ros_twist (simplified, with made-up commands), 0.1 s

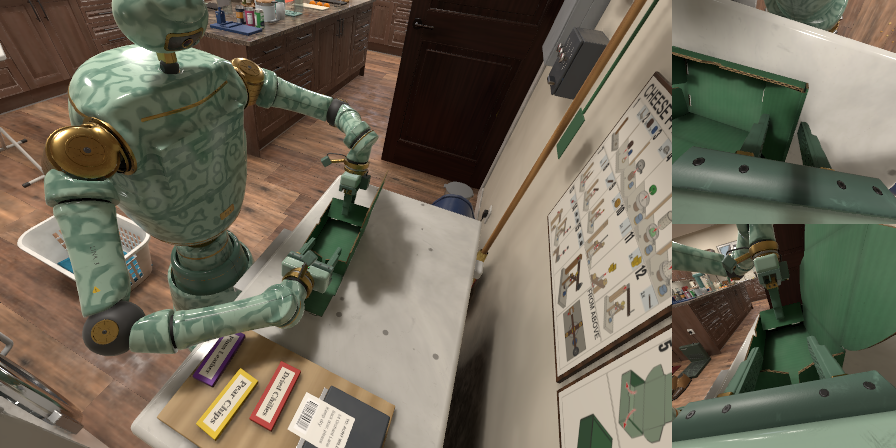R 487 -22 67, -2 99 -14, 100 2 1, 63. L 473 164 55, 2 -20 -98, -8 98 -20, 40. Base. Camera 696 -494 656, -26 67 -70, 90 42 7

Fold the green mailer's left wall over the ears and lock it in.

right_twist: {linear: {x: 0.000, y: 0.000, z: 0.000}, angular: {x: 0.00, y: 0.00, z: 0.00}}
right_gripper: {position: 0.063}
left_twist: {linear: {x: 0.044, y: 0.010, z: -0.027}, angular: {x: 0.64, y: -0.93, z: 0.05}}
left_gripper: {position: 0.034}
cmd_vel: {linear: {x: 0.000, y: 0.000}, angular: {z: 0.00}}
